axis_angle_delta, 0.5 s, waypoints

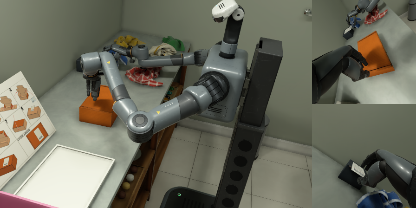R 744 -365 902, 67 3 -75, 74 3 67, 34, tips 17 22 124, 26 72 125, 6 72 125, -15 72 121. L 573 155 955, -2 8 -100, -36 93 8, 16, tips 17 -30 124, 25 -63 125, 6 -63 124, -14 -63 121. Base. Camera 6 1368 1723, 20 -84 -51, -95 -29 11

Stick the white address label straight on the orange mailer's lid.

right position: 4.0 0.1 -2.2; rotation: -0.06 -0.11 -0.99 1.0; gripper: 3.3; thumb: 0.0 0.0 0.0; index: 0.0 0.0 -0.1; middle: 0.0 0.0 0.0; ring: 0.0 0.0 0.0
left position: 0.0 0.1 0.1; thumb: 0.0 0.0 0.0; index: 0.0 0.0 0.0; middle: 0.0 0.0 0.1; ring: 0.0 0.0 0.0
base: 0.0 0.0 0.0
